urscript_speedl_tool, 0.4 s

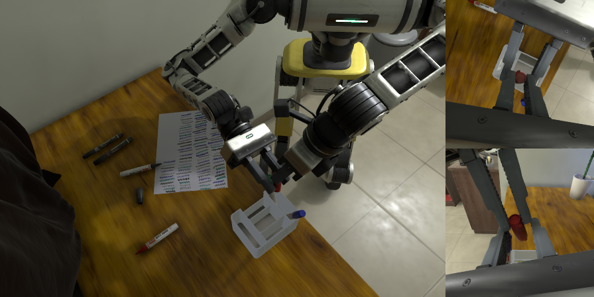R 68 557 286, 55 25 -79, -75 -26 -61, 32. L 75 532 290, -44 90 1, 63 30 71, 14. Camera 766, -6 83 56, 100 7 0

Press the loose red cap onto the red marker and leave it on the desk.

speedl(in_tool([-0.001, 0.000, -0.041, 0.00, 0.00, 0.00]), a=5) # right
rq_move(181) # right
speedl(in_tool([0.001, 0.000, 0.001, 0.00, 0.00, 0.00]), a=5) # left
rq_move(254) # left
